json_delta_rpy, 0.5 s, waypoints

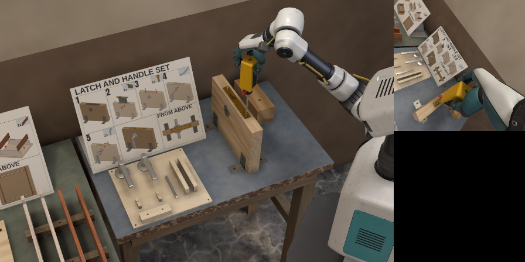R 468 -425 390, 0 0 -100, 98 -18 0, 35, tips 15 22 124, 24 72 125, 6 73 125, -11 43 56, -22 42 51. Base. Camera 5 871 1498, 31 -63 -71, -90 -44 0

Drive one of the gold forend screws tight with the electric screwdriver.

{"arm": {"position": {"x": -0.7, "y": -0.5, "z": -6.5}, "rotation": {"roll": 0.0, "pitch": 0.1, "yaw": 0.0}, "grip": 0.22, "thumb": {"thumb_x": 4.1, "thumb_y": 39.5, "thumb_z": -15.9}, "index": {"index_x": -2.2, "index_y": -20.4, "index_z": -5.9}, "middle": {"middle_x": -0.3, "middle_y": -19.5, "middle_z": -7.4}, "ring": {"ring_x": -0.2, "ring_y": 0.3, "ring_z": -0.4}, "little": {"little_x": 0.5, "little_y": -0.2, "little_z": 0.6}}, "base": {"forward": -0.1, "left": -0.1, "turn_left": 0.0}}
